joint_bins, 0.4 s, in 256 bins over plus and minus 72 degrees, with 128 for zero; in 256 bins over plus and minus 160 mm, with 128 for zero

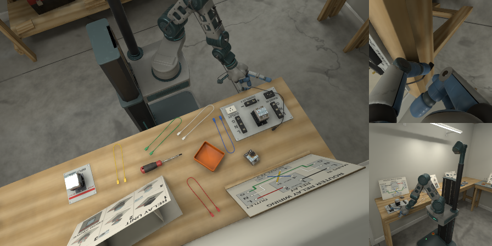R joints -51 107 27 135 -3 -22 -105, 420 -228 841, 39 -51 -77, 69 71 -12, 13, tips 0 -14 156, -24 0 99, 0 18 157, -126 0 136. Torso joints 573. Base. Camera -62 -754 1996, 8 38 -92, 92 -38 -7

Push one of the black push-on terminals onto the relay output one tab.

130 128 129 125 125 131 125 65 128 128 128 128 128 128 128 128 128 128 128 128 128 128 128 128
